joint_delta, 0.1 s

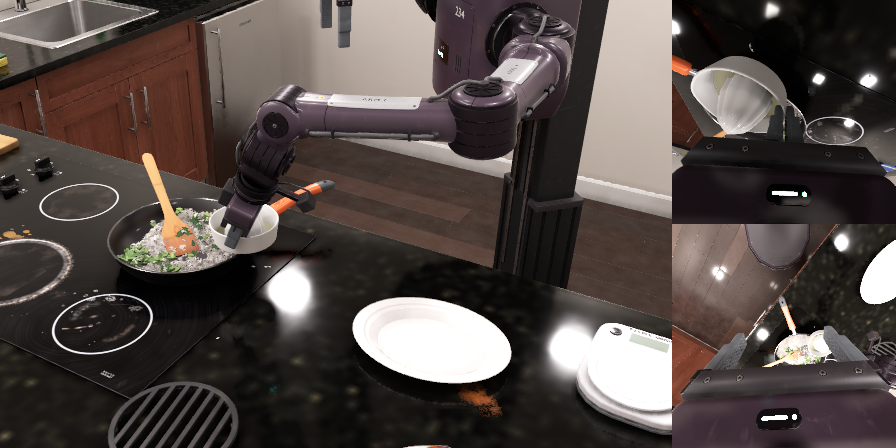R joints 148 9 -103 95 -84 56 172, 376 17 396, 0 0 -100, 0 100 0, 110. L joints 88 50 -92 84 -61 7 97, 609 215 109, 27 -34 -90, 49 85 -17, 3. Torso joints 812. Camera 740 1345 807, -23 -83 -51, -96 26 0

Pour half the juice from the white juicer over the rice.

R500501501501500500501500 L509420495390502496465497
